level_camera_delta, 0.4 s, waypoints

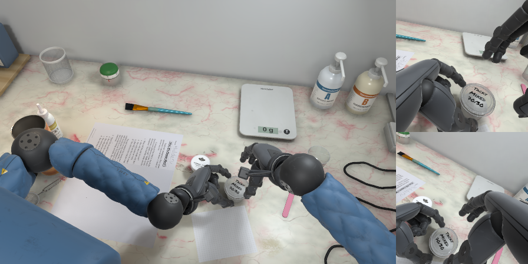R 120 650 384, -26 97 1, 10 2 99, 78, tips 17 -1 123, 28 94 125, 6 94 125, -13 40 67. L 74 726 388, 72 69 5, 12 -5 -99, 39, tips 17 -10 123, 27 -86 125, 6 -44 75, -13 -40 67. Camera 759, 0 78 62, 100 0 0

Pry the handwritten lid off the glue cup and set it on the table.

R491536502500500500501t500500500i500500500m500500500r500500500 L516517502500500500493t500496500i500506500m500500500r500500500
